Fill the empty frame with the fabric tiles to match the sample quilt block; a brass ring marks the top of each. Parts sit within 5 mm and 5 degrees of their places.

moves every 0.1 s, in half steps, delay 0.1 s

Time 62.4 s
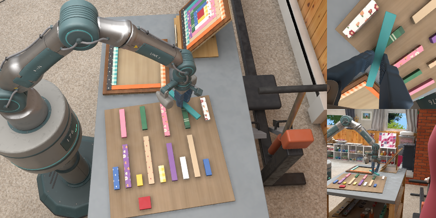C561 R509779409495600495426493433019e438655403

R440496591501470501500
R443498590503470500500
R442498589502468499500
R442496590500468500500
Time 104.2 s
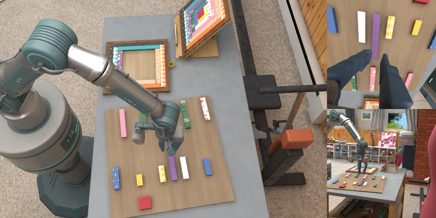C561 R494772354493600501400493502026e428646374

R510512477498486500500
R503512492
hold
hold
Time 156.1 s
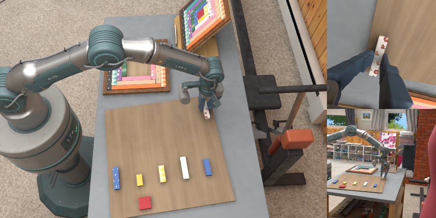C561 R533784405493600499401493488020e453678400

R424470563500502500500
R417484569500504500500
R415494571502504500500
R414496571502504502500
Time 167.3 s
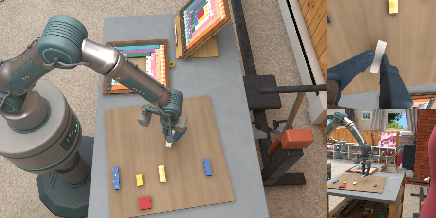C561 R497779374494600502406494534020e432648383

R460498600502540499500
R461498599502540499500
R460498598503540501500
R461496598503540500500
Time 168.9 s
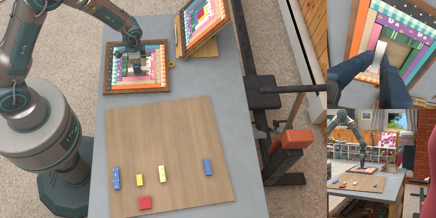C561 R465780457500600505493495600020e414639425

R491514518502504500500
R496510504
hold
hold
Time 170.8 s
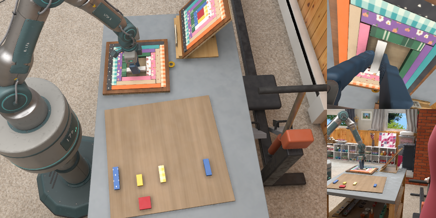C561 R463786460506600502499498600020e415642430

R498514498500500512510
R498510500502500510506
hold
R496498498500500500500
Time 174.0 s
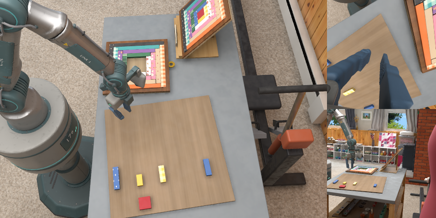C561 R456771394500600502568498573029e403627394

R485498388500538497500
R487500388498538499500
R487500388498538499500
R488498390498536496500
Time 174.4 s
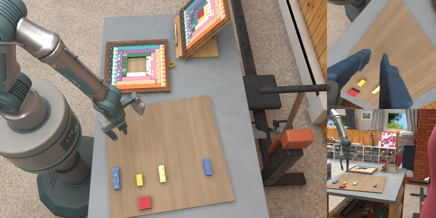C561 R453771371503600503586496551029e401627384

R487498390497536496500
R487500390499536497500
R489500395499536497500
R490502411498530499500
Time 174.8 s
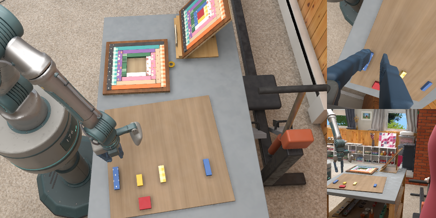C561 R451771347506600503596493526029e400628373

R490504430496522499500
R494512454496512499500
R497516477
hold
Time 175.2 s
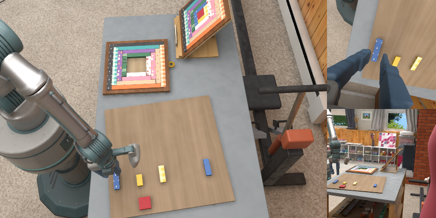C561 R449773334507600502599493512029e400630365

hold
hold
R498498502500500500500
hold
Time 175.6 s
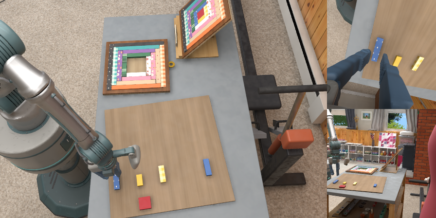C561 R450774334507600501599493512029e401631364

hold
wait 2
R499498504
R499498506
hold
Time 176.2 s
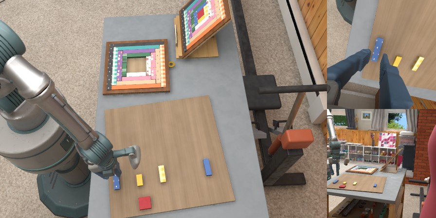C561 R450774334507600501599493512029e401631364

hold
hold
R498516502
R500536502
R500546502
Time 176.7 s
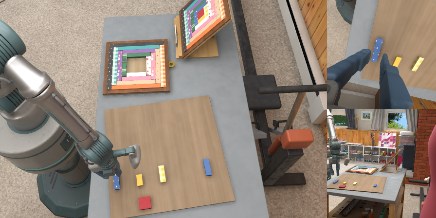C561 R450776334507600501599493512029e402632364

R500544502
R498540502
R496532501
R496522501
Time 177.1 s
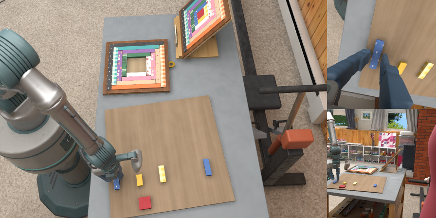C561 R450786334507600501599493512029e409637359

R496512501
R498506502
hold
hold
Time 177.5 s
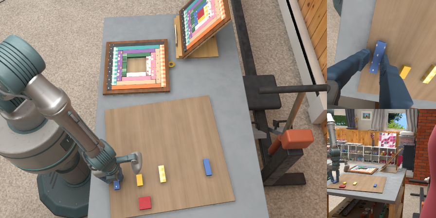C561 R449790334507600501599493512029e411639357

hold
R498496502500502500486
hold
hold
hold
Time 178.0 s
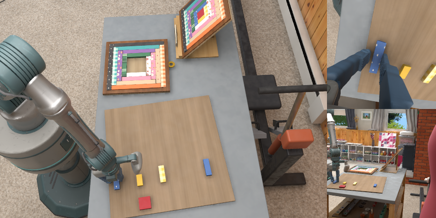C561 R449789334507600501599493511029e411639357

hold
hold
R498486504500500500492
R498468504
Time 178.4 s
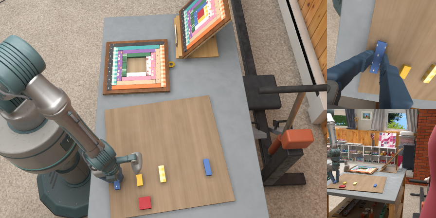C561 R449789334507600501599493511020e411639357

R501454522
R505454555
R508464584
R510480602500502500500
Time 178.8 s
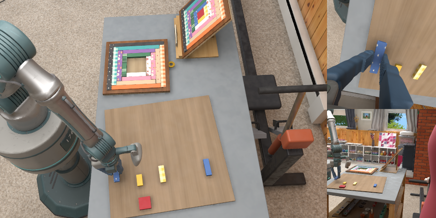C561 R450781341507600501599493511020e407634364

R511490608
R512496610502504500500
R512498610
R511498610502502498500
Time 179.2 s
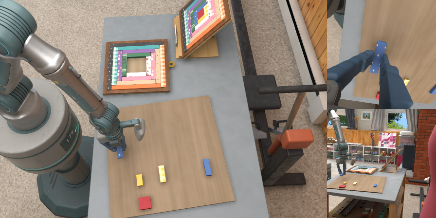C561 R453779364506600500599494509020e406631377

R510498609502502498500
R510498609
R510498611504502500500
R511498611504504500500
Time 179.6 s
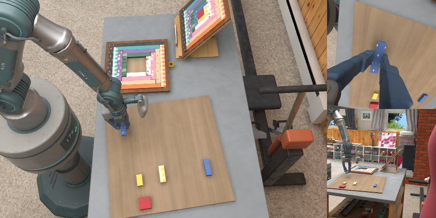C561 R455779387507600499599493508020e408630389

R511500609
R512500609502502500500
R511498609502502500500
R511498609
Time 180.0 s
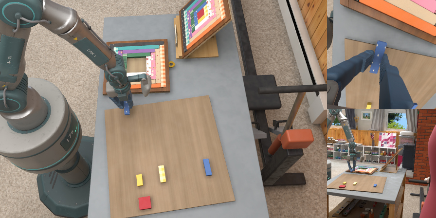C561 R458779410506600499600494505020e409631401

R510498609504502500500
R510498609504504500500
R513498609
R512498609502502500500
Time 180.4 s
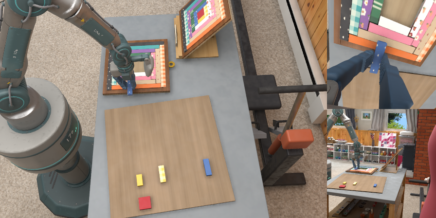C561 R461779433506600499600494503020e410633413

R512498607502502500500
R511500602502502500500
R509502592502502500500
R506504576502502500500
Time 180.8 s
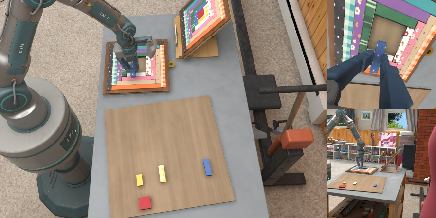C561 R463779456506600499600494502020e411637425

R505508554
R501514530
R500512512
hold
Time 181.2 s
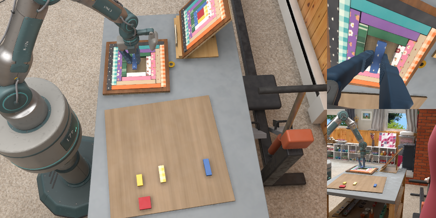C561 R464782466506600499600494501020e413642432

R498498498
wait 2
R498498498
hold
R498498494
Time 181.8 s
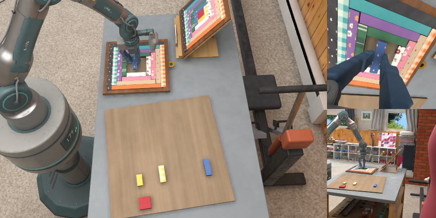C561 R465783466506600500600494501020e413642432

hold
hold
hold
R490506502508500498500
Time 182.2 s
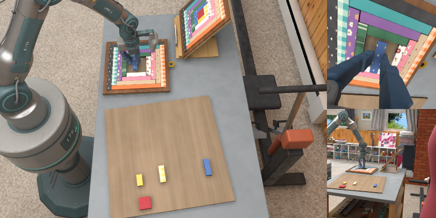C561 R465783466506600500600494501020e414642432

R486514502514502498500
R490514500512502498500
R496510498
R498508498
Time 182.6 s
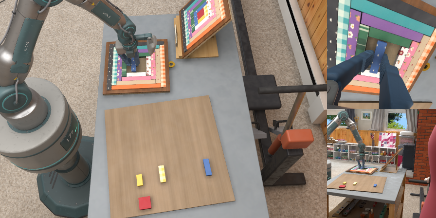C561 R463786466507600507600493499020e414642431

R498506496496500500500
R496508496490500500500
R496514498488500500510
R498510500492500498505
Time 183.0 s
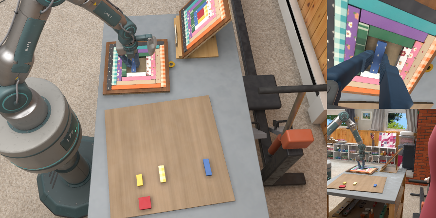C561 R463788466507600502600493500020e415644433

hold
hold
R498496498500500502500
R498492496500500514500
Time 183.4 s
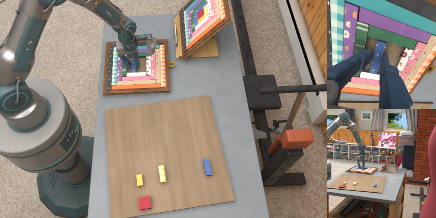C561 R463789466507600500600493500025e416645434

R496488496500498524500
R486490500500498518500
R472494502500500508500
R468496499
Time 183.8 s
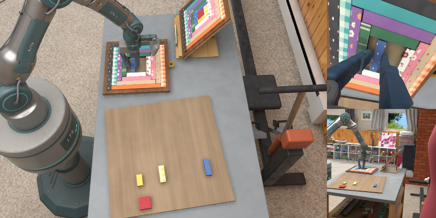C561 R461788466495600500600505501025e418646434

R476496498
R486498498
R492498498
hold
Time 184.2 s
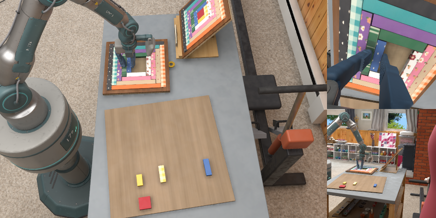C561 R457788466495600499600505501025e416645434

hold
R500496498
R504492498
R504476498
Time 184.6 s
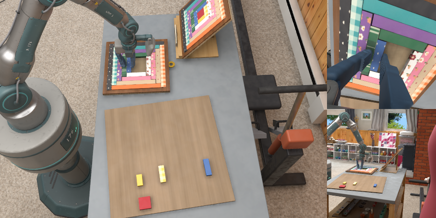C561 R457787466494600499600506500025e416645434

R504458494500496500503
R508446480500484498500
R517446464500470498500
R529454446500454498500
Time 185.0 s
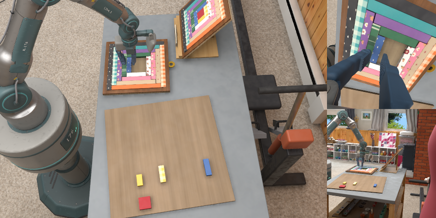C561 R459779463495600499600505509028e413641430

R539464431500444498500
R546474418500438498500
R549482409501434498500
R552488408499432497500
